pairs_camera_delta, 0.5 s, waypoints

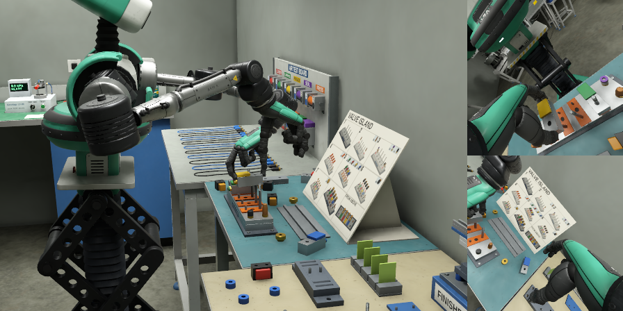R 111 -3 1333, 3 97 24, 86 -15 48, 84, tips 15 -3 124, 24 96 125, 7 96 125, -10 40 66, -21 39 59. L 42 50 1626, 5 98 19, 99 -8 15, 66, tips 15 -6 124, 23 -87 125, 6 -87 125, -10 -42 56, -22 -41 51. Base. Camera 582, -2 -97 -25

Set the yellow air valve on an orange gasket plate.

R: position x=-1 y=+0 z=+0 grip=+1 thumb thumb_x=+1 thumb_y=+0 thumb_z=+0 index index_x=+0 index_y=+0 index_z=+0 middle middle_x=+0 middle_y=+0 middle_z=+0 ring ring_x=+0 ring_y=+0 ring_z=+0 little little_x=-1 little_y=+0 little_z=+0 | L: position x=+3 y=+33 z=+6 rotation rx=+1.8 ry=-0.7 rz=+2.5 grip=-14 thumb thumb_x=+2 thumb_y=-35 thumb_z=-5 index index_x=-1 index_y=+17 index_z=-1 middle middle_x=-1 middle_y=+17 middle_z=-2 ring ring_x=+0 ring_y=+1 ring_z=+1 little little_x=+1 little_y=+0 little_z=+1 | base forward=+0 left=+0 turn_left=+0.0
